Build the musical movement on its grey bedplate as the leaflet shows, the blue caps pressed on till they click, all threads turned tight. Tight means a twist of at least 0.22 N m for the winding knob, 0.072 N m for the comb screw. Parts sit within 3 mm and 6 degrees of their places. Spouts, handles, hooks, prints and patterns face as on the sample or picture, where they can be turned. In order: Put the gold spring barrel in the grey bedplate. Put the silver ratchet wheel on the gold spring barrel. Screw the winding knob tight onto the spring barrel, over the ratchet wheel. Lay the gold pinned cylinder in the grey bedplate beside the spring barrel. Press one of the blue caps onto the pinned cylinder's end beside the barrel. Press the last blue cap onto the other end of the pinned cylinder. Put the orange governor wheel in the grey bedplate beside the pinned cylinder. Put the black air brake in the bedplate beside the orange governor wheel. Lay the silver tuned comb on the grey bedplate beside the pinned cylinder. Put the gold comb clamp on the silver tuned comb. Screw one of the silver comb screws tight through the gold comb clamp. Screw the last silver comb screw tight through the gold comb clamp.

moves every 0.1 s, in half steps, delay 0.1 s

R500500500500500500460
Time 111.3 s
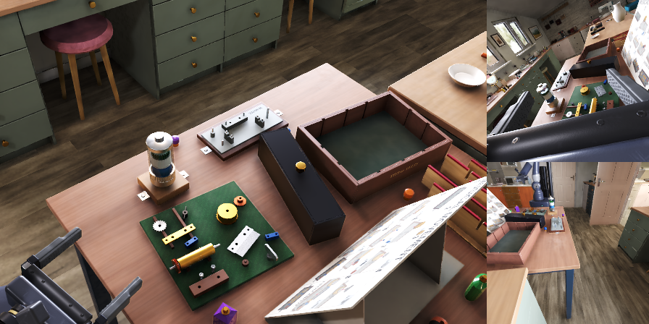C546 R458653352556508582581518443110e386584340

R508504510500500500460
R517510528498500501460
R531518548491498504461
R539524564483498508500
R544530574478498511500
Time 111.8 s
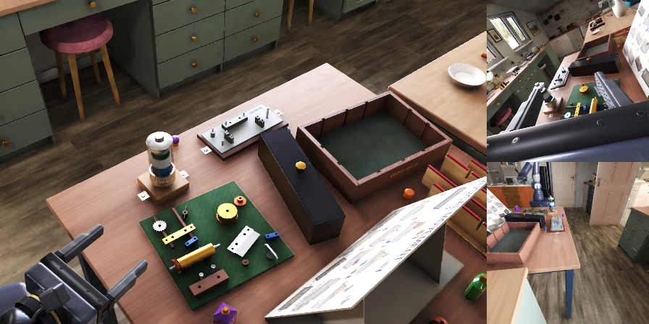C546 R463656360555512582581517443074e384584338

R548532581474498514500
R552536584472498513500
R550536584472496513500
R550536584470496513500
R550536582470498513500
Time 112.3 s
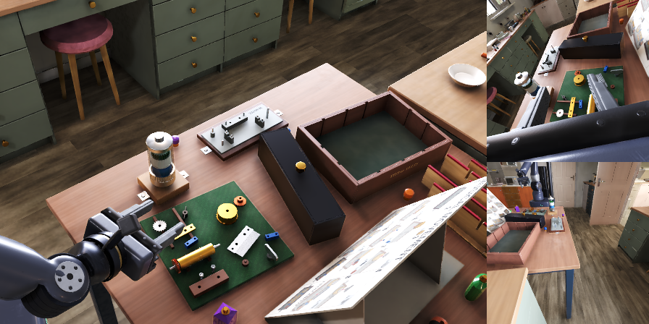C546 R477665382550538578581512442058e387583329

R550540584472498513500
R549542580472496513500
R549546580470496513500
R549548578470498513500
R546554575472498513500
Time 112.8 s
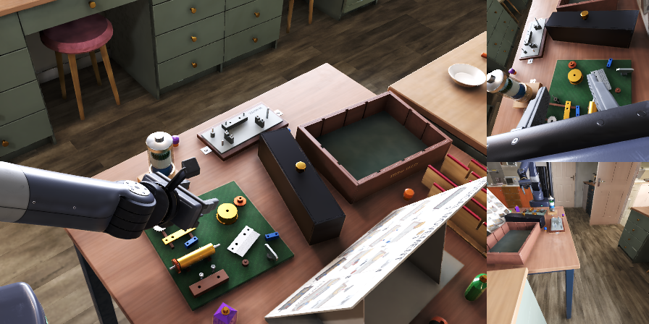C546 R490676405541564565582506442058e407583335

R543560570472496513500
R540570560472496513500
R534578551472498513500
R525580538475498510500
R517578523481498507500
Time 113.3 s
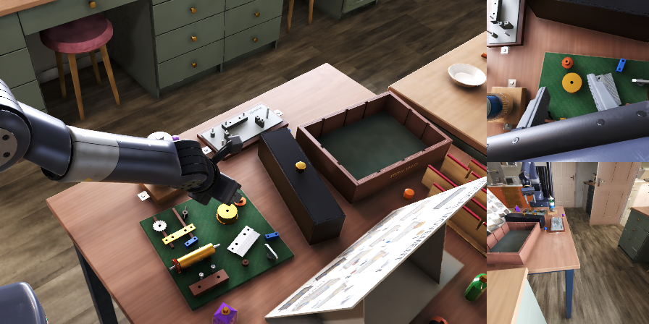C546 R501695422530583546583501444058e429592354

R508564510491500504500
R503544503496500501500
R500526500
R498514499
hold
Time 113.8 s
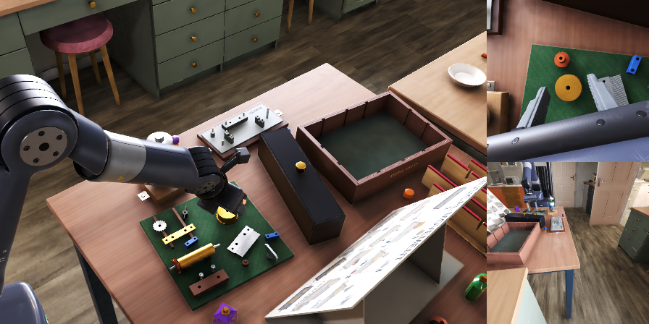C546 R503709425527587540583500445058e438600363

R499500498
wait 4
R499498498
R499496496
hold
R499498498
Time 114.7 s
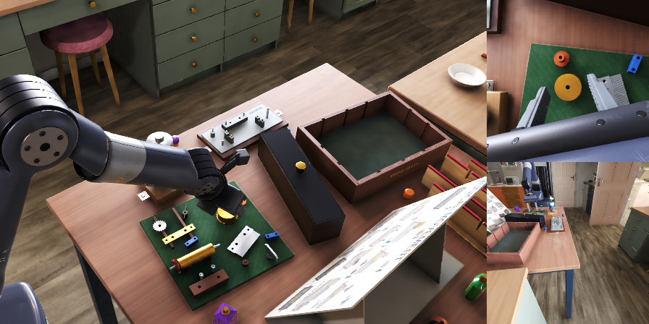C546 R503709425527587540583500445058e439600363

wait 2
R498504499
R498510501
R498516501502500499500
R498520501
R498520501
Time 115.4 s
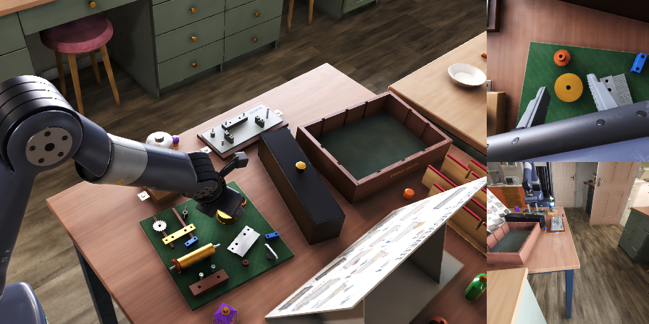C546 R502712425528587541583500444058e440601364

R499518502
R500514500
R501510498
R499506498
hold
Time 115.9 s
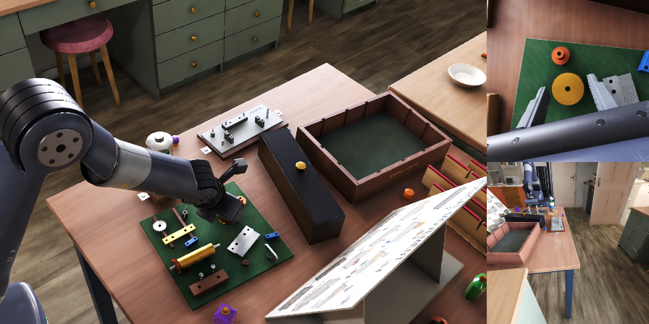C546 R503717426528587541583500445058e442603366

hold
R499498498500500500460
R499498498500500500460
R501498498500500500460
R501498498500500500460
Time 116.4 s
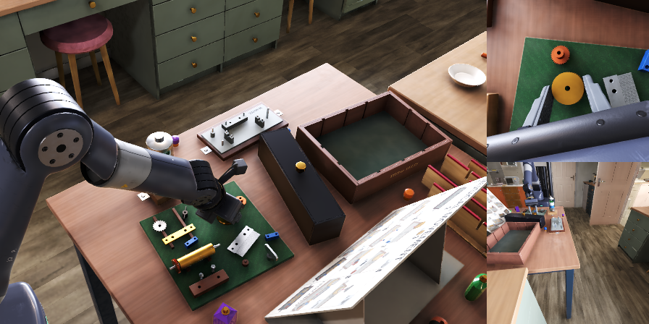C546 R502717426528587541583500445042e442603366

R499498498500500500490
R499498498500500500490
R498498499500500500490
hold
hold
hold
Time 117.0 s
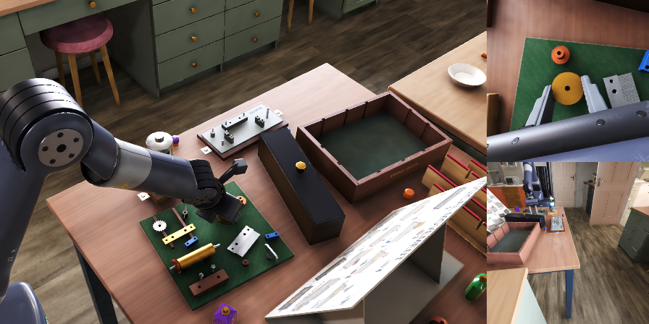C546 R502717426528587541583500444041e442603366

hold
R501480498
R501460498
R501440496497496497500
R501426496493490494500
R504412499490488491500
R510408503487486488500
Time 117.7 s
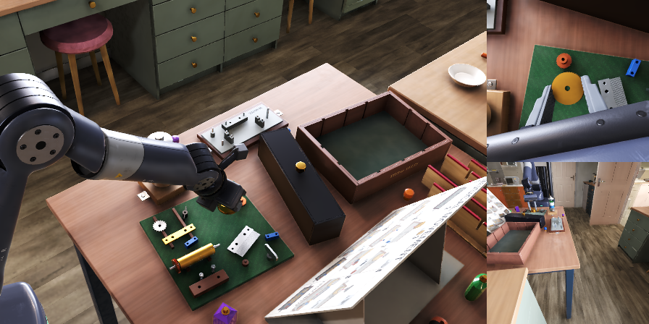C546 R503705426528587540585496448041e437598362

R517406505485484488500
R523408508487484488500
R527414514489486487500
R531424517491488487500
R529438516492490492500
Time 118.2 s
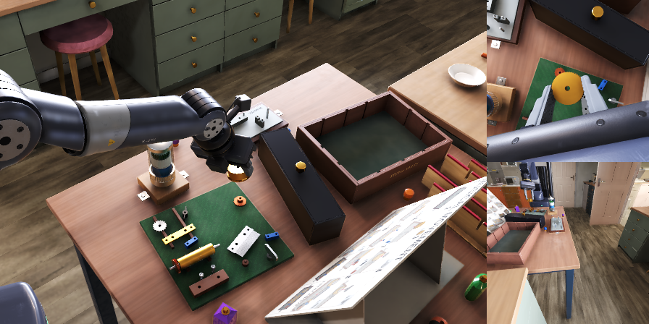C546 R508681428533588533590481461041e430594359

R522452512495494495500
R513472506
hold
hold
hold
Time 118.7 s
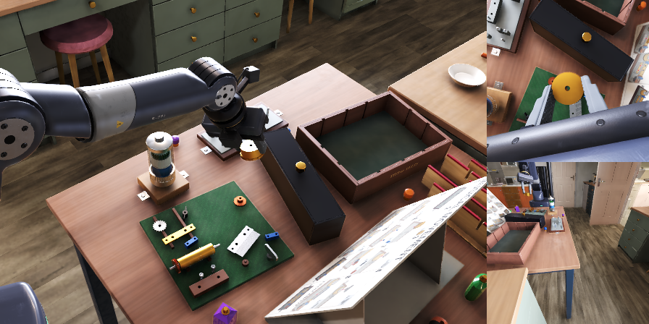C546 R513670431536588531591475466041e431594360

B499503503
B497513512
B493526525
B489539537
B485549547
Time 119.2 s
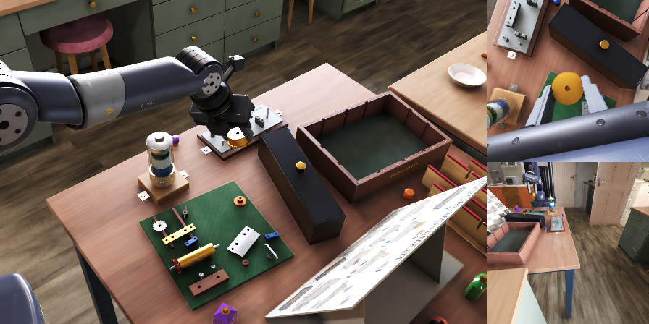C546 R503670444534588533593475471041e426594366

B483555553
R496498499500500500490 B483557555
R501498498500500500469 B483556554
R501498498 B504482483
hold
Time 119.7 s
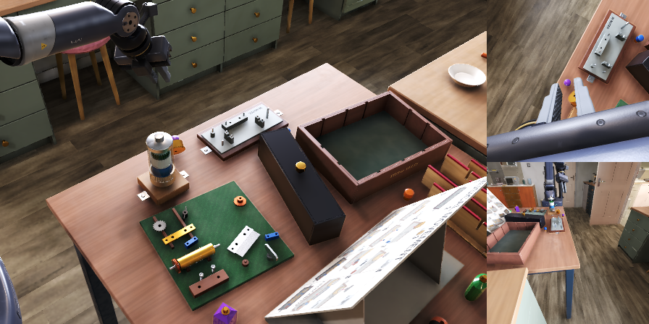C546 R457670489528588538596475489016e397594397

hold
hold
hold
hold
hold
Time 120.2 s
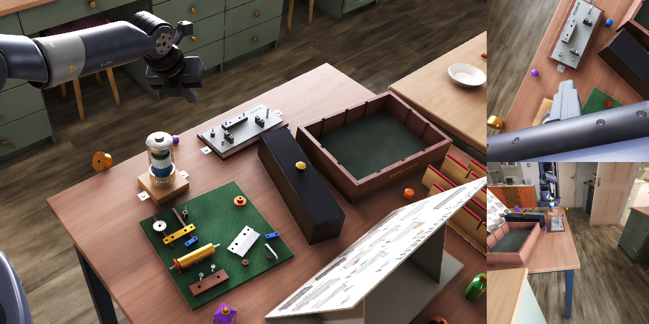C546 R480670469530588536595475481000e410594385

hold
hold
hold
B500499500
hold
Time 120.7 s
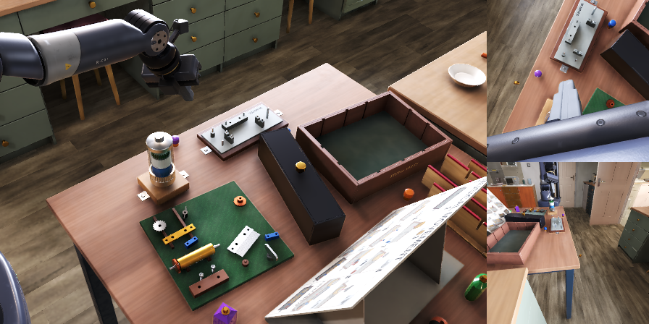C546 R478670470530588536595475482000e409594386

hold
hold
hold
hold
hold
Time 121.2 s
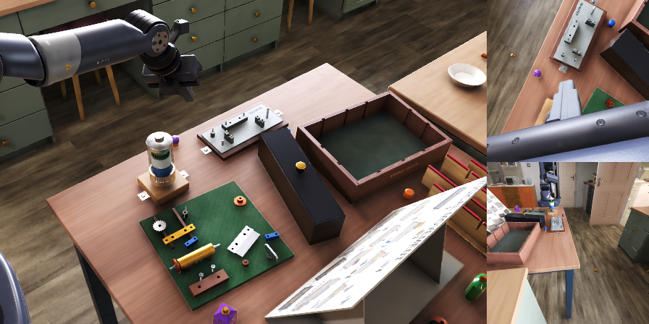C546 R478670469530588536595475481000e409594386

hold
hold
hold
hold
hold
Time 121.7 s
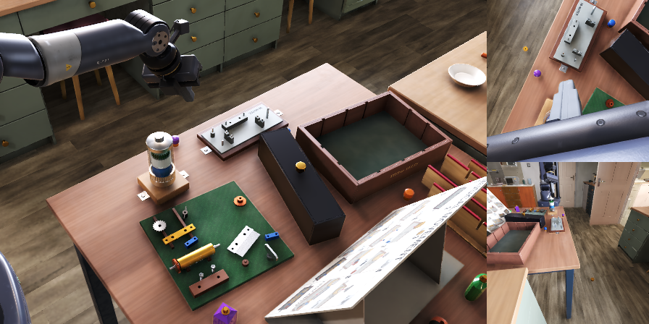C546 R478670469530588536595475481000e409594386

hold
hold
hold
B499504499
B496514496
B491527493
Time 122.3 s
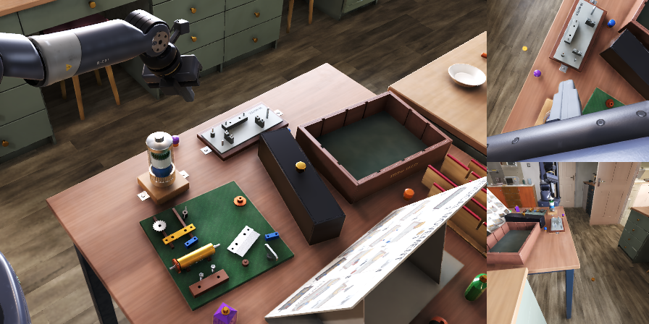C546 R478670469530588536595475481000e409594386

B487538490
B484547487
B482553486
B480558485
B480559484
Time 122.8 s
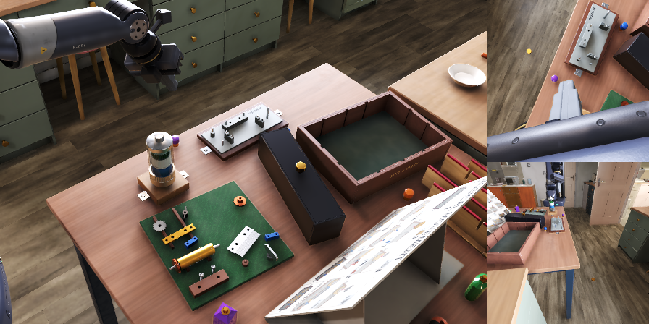C546 R467670480531588535594475478000e394594400

R498498499 B481557484
B482553485
B485545488
B488536491
B491525493
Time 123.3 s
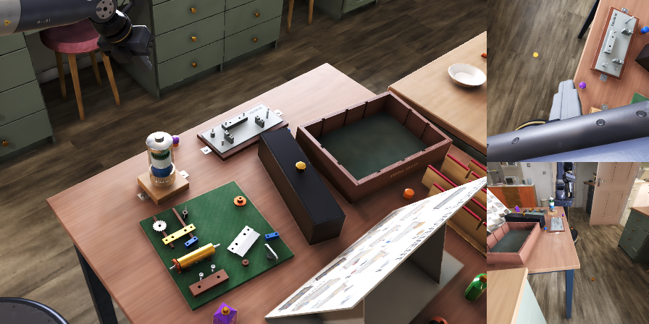C546 R450670496534588533593475472000e373594419

B495513496
B499507498
B503512496
B505525491
B506538486
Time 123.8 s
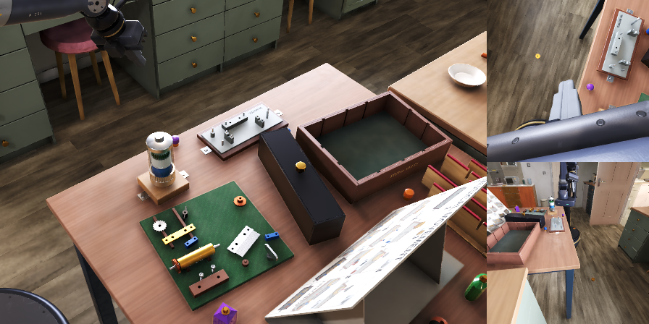C546 R447670500534588533592475470000e368594426

B508548482
B509555480
B510559478
B511562477
B511561478
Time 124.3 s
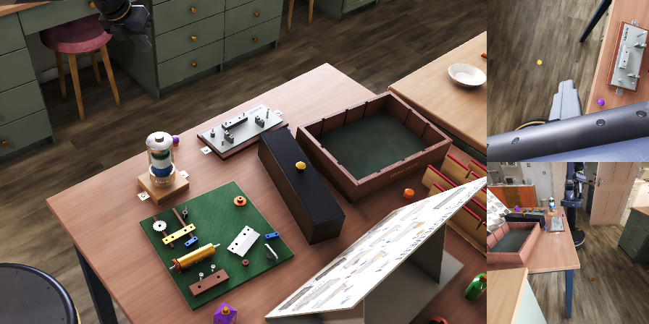C546 R448670518536588530590475464000e365594448

B510556480
B508549481
B507540484
B505529489
B503517494
